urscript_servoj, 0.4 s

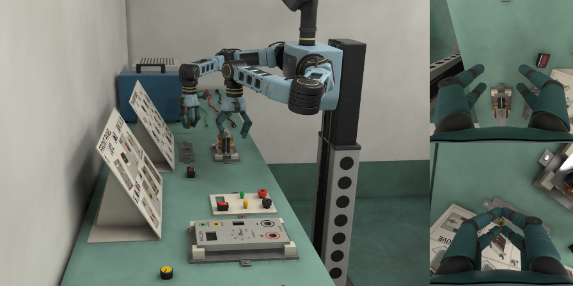R joints 81 33 -86 92 82 -89 -62, 500 -120 95, 1 0 -100, -51 86 -1, 0, tips 19 -5 130, 19 6 131, -19 6 131, -19 -8 130. L joints 76 70 -72 132 -90 97 60, 363 236 161, 0 0 -100, 100 -1 0, 55, tips 19 36 131, 19 -35 131, -19 -35 131, -19 36 131. Torso joints 727. Base. Camera 582 1778 635, -9 -95 -31, -100 10 1
servoj([1.4068, 0.5828, -1.5046, 1.6014, 1.4233, -1.5468, -1.0908]) # right
rq_move(255) # right
set_thumb([0.019, -0.005, 0.130]) # right
set_index([0.019, 0.006, 0.131]) # right
set_middle([-0.019, 0.006, 0.131]) # right
set_ring([-0.019, -0.008, 0.130]) # right
servoj([1.3322, 1.2226, -1.2532, 2.2979, -1.5752, 1.6920, 1.0552]) # left
rq_move(129) # left
set_thumb([0.019, 0.036, 0.131]) # left
set_index([0.019, -0.035, 0.131]) # left
set_middle([-0.019, -0.035, 0.131]) # left
set_ring([-0.019, 0.036, 0.131]) # left
set_torso([0.727])
set_base([0.000, 0.000, 0.0000])

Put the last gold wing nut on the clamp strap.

servoj([1.4587, 0.5914, -1.4856, 1.6508, 1.4738, -1.5977, -1.3523]) # right
set_thumb([0.019, 0.004, 0.126]) # right
set_index([0.019, -0.010, 0.123]) # right
set_middle([-0.019, -0.009, 0.123]) # right
set_ring([-0.019, 0.006, 0.123]) # right
servoj([1.3317, 1.2228, -1.2537, 2.2985, -1.5762, 1.6914, 1.0554]) # left
rq_move(127) # left
set_index([0.019, -0.036, 0.131]) # left
set_middle([-0.019, -0.036, 0.131]) # left
